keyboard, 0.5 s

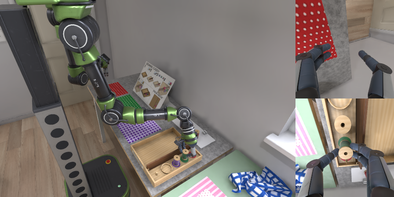R 208 749 599, -1 100 2, -50 -3 86, 23, tips 0 -20 144, 12 21 146, -12 20 146. L -405 699 1507, -11 93 36, -27 -38 88, 69, tips 0 44 146, 12 -43 146, -12 -43 146. Base. Camera 837, 0 56 83, 100 0 0

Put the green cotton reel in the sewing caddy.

R> f7 x15 thumb 0 -8 3 index 0 8 3 middle 0 8 3
